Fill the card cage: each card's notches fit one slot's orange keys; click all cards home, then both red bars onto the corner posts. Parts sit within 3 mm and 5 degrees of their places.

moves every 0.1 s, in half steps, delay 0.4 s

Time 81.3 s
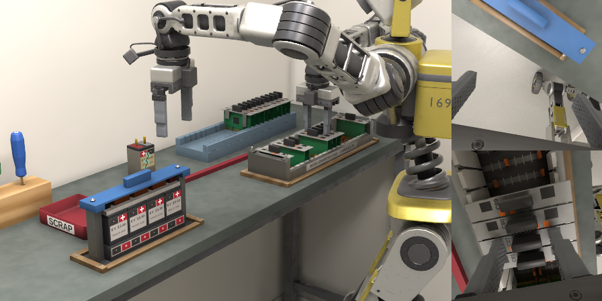C519 R563653749503600504577500437050e615589794 L474607611500600500535500594110e531552568

R466452523500572500500
R458470528499582502500
R454486530499584502500
R454496530500584500500
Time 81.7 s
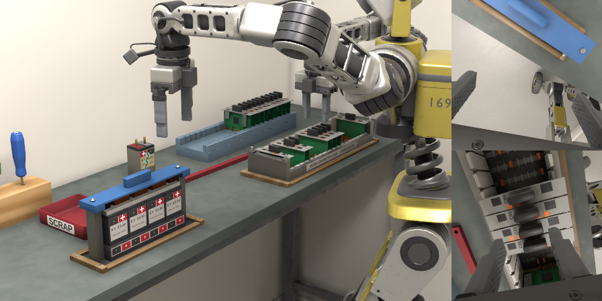C519 R562643750503600503571500430050e616587794 L474607611500600500535500594110e531552568

R455500528500586500500
R458500528501586503500e484492499
R461500527501586503500
R461500527502586501500
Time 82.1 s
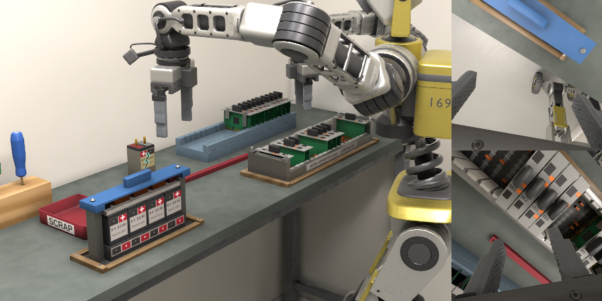C519 R553637756503600501519500402050e613584794 L474607611500600500535500594110e531552568

R459500526502586501500
R458500528502586501500
R461498527502584501500
R461498527502584501500e474492495
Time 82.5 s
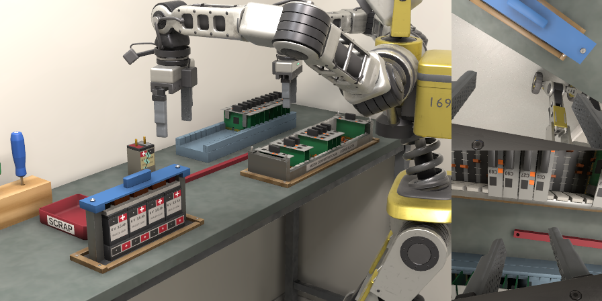C519 R544637762503600499457500410050e608583794 L474607611500600500535500594110e531552568

R458500528502586501500e474492495
R457500529502586501500e473492494
R456500531502586501500
R455498533502586501500
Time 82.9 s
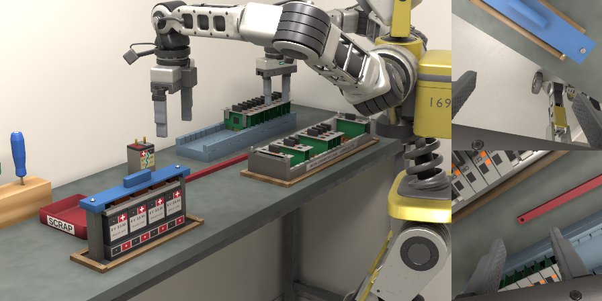C519 R535637768502600499412501452050e603583793 L474607611500600500535500594110e531552568

R452498533502584501500
R447500537503584499500
R443500539503568499500
R444500538500536500500
